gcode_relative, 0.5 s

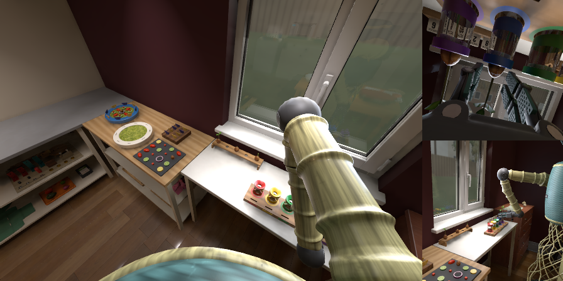R 579 -358 941, 91 -33 -24, 34 94 0, 50. Base. Camera 132 19 1667, 73 17 -67, 23 -97 0

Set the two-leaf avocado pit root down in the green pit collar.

G91 G1 X-28.1 Y52.2 Z10.5
